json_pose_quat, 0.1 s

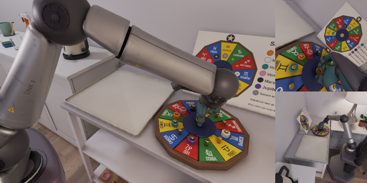R 582 -256 58, -1 0 -100, 92 39 -1, 25, tips 15 26 124, 24 66 125, 6 67 125, -10 41 59, -21 40 54. Base. Camera 133 -420 462, 56 62 -55, 73 -69 -3
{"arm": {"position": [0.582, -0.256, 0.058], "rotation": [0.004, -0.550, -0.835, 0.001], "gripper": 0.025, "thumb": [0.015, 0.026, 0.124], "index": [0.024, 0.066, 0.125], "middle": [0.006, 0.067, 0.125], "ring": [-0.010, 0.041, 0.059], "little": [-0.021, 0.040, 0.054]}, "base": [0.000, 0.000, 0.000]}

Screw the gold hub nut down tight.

{"arm": {"position": [0.581, -0.256, 0.059], "rotation": [0.001, -0.770, -0.637, 0.001], "gripper": 0.010, "thumb": [0.017, 0.034, 0.123], "index": [0.023, 0.062, 0.124], "middle": [0.006, 0.064, 0.125], "ring": [-0.010, 0.042, 0.057], "little": [-0.021, 0.041, 0.052]}}
